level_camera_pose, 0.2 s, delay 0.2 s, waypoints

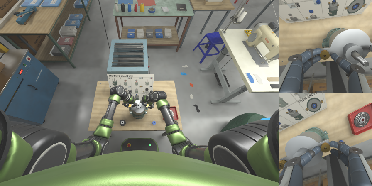R 63 881 331, 2 100 -1, 95 -2 -31, 25, tips 0 -22 145, 12 19 146, -12 20 146. L -79 880 332, -1 100 0, 98 1 -20, 25, tips 0 23 145, 12 -20 146, -12 -20 146. Base. Head 0 63. Camera 1824, 0 89 45, 100 0 0
R516720333502600499595498469025t500500500i500500500m500500500 L480720333499600500598501480025t500500500i500500500m500500500 B500500500 E500500

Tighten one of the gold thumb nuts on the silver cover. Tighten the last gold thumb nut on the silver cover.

R515720333501600500578500563028t500500501i500501501 L480720333500600500570500571028t500499500i500499500m500499500
